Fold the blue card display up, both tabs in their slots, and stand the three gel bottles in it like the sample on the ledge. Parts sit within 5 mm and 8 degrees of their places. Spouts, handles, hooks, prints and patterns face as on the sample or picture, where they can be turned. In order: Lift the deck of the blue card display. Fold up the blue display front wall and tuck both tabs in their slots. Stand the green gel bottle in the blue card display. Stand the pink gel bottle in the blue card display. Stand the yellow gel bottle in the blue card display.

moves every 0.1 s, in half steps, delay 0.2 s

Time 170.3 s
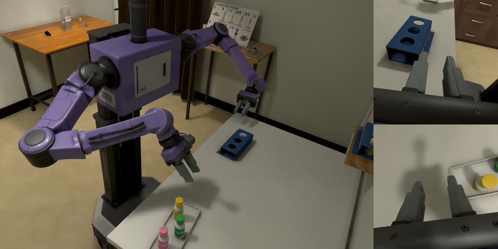C535 R513673410553581475449506414037e404640401 L570682527452528417414500550027e546620620

R453504408479572493500
R460508421480568492500
R472512438484552492500
R482516452489534494500
R491514470
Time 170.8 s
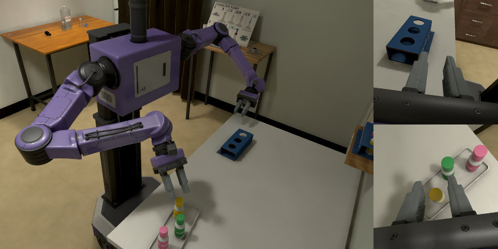C535 R503673390535574442414500449037e402638401 L570682527452528417414500550027e546620620

hold
hold
R498502499
hold
hold
R503506495
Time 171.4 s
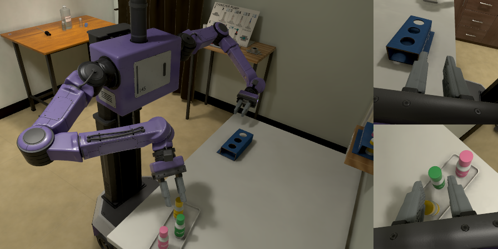C535 R501675385529571436409500459037e403639401 L570683527452528417414500550027e546620620

R507516486
R514530473
R519540463
R519542460e513526505
R516538465
R510528476498500499500
